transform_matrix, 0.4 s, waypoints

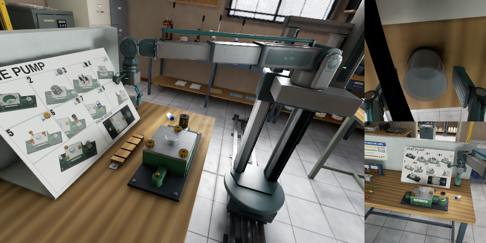R 403 -775 44, 0 0 -100, -5 -100 0, 70. Base. Camera 1087 -390 411, -85 -17 -51, -26 96 12
matrix: 0.999 -0.053 -0.002 0.403 -0.053 -0.999 0.005 -0.775 -0.002 -0.005 -1.000 0.044; gripper: 0.070
base: 0.000 0.000 0.000

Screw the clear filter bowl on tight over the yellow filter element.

matrix: 0.999 -0.052 -0.001 0.403 -0.052 -0.999 0.004 -0.775 -0.002 -0.004 -1.000 0.044; gripper: 0.048
